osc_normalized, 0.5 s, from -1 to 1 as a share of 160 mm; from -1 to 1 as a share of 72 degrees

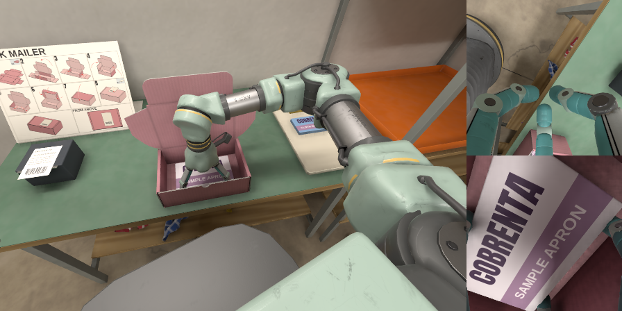R 453 -133 21, 0 0 -100, -96 27 0, 141, tips 0 -86 145, 63 37 148, -66 38 148. L 370 272 190, 21 0 -98, 69 71 15, 14, tips 0 15 146, 13 -8 146, -13 -8 147. Base. Head -28 48. Camera 95 -36 531, 59 -31 -74, -47 -88 0

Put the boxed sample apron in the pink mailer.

[-0.004, 0.000, -0.003, -0.001, 0.003, 0.001, -1.00, -0.003, -0.060, -0.029, 0.059, 0.049, -0.016, -0.044, 0.039, -0.017, 0.000, 0.000, 0.000, 0.000, 0.000, 0.000, 0.80, 0.000, 0.000, 0.000, 0.000, 0.000, 0.000, 0.000, 0.000, 0.000, 0.000, 0.000, 0.000, 0.000, 0.000]
